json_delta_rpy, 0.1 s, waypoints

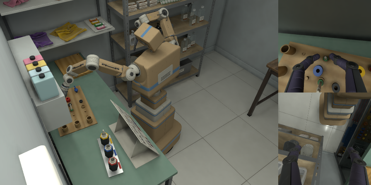R 314 -146 238, 0 0 -100, 0 100 0, 126, tips 0 -74 146, 0 74 147. L 340 762 113, 5 59 -81, 100 -10 -1, 25, tips 0 21 146, 0 -21 147. Base. Camera -976 1237 1400, 50 -53 -68, -73 -68 -1

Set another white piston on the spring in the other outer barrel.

{"right": {"position": {"x": 0.3, "y": 0.2, "z": -0.3}, "rotation": {"roll": 0.1, "pitch": -0.1, "yaw": 0.0}, "index": {"index_x": 0.0, "index_y": -0.1, "index_z": 0.0}}, "left": {"position": {"x": 1.1, "y": 0.0, "z": -17.5}, "thumb": {"thumb_x": 0.0, "thumb_y": 0.2, "thumb_z": 0.1}, "index": {"index_x": 0.0, "index_y": 0.3, "index_z": 0.6}}, "base": {"forward": 0.3, "left": 0.3, "turn_left": 0.0}}
